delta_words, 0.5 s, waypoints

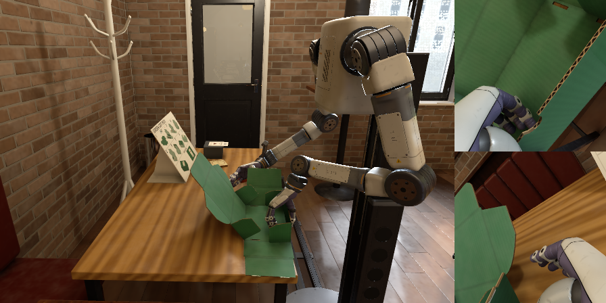R 79 539 1172, -8 23 -97, -100 2 9, 96, tips 17 -11 123, 21 103 125, 4 106 125, -13 107 121, -27 101 104. L 203 589 909, 20 93 -30, 94 -27 -21, 33, tips 16 -28 123, 20 -71 124, 4 -80 125, -13 -82 122, -28 -83 109. Base. Camera 1413, 0 33 95, 100 0 0

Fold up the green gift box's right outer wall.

R left 31 down 11 near 52 tipnear 4 ccw 15 tipright 13t501501500i500502500m500499500r500500500l499503498 L right 1 down 6 near 3 tipnear 1 tipright 2 close 2t499504501i501505501m500508500r500516500l500514500 B500500500
